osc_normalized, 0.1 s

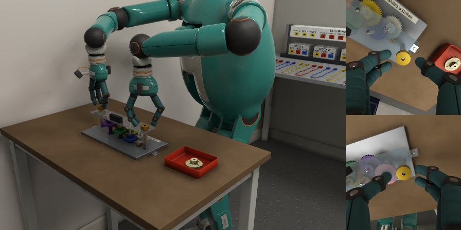R 505 26 109, -1 0 -100, 18 -98 0, 40, tips 0 -29 146, 12 28 146, -12 28 147. L 419 268 110, -1 1 -100, -81 59 1, 40, tips 0 29 146, 12 -29 147, -12 -28 147. Base. Camera 741 1223 506, -38 -86 -35, -92 40 0

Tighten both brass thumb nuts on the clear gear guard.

[0.000, 0.001, 0.065, 0.000, 0.000, 0.000, 0.36, 0.000, 0.000, 0.000, 0.000, 0.000, 0.000, 0.000, 0.000, 0.000, -0.004, -0.002, 0.058, 0.000, 0.000, 0.000, 0.36, 0.000, 0.000, 0.000, 0.000, 0.000, 0.000, 0.000, 0.000, 0.000, 0.000, 0.000, 0.000]
